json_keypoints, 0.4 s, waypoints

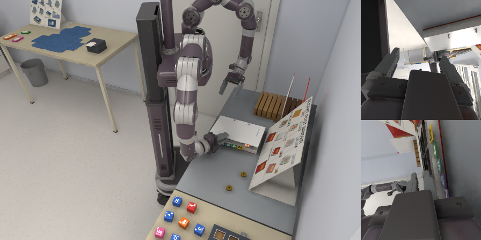R 209 -291 58, 81 57 -13, -6 -13 -99, 16. L 248 -12 117, -44 -63 -65, 65 -71 25, 94. Base. Camera 56 -1239 1016, -5 75 -66, 100 3 -5
{"right": {"points": [111.6, -358.9, 73.2, 210.4, -288.4, 76.2, 208.2, -293.1, 40.1]}, "left": {"points": [300.5, 62.9, 194.0, 285.3, -53.1, 131.0, 211.0, 28.4, 102.0]}, "base": [0.0, 0.0, 0.000]}

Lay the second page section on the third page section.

{"right": {"points": [79.5, -385.0, 119.1, 176.4, -312.0, 121.4, 175.0, -318.0, 85.6]}, "left": {"points": [299.6, 62.8, 194.2, 284.4, -53.2, 131.3, 210.1, 28.3, 102.3]}}
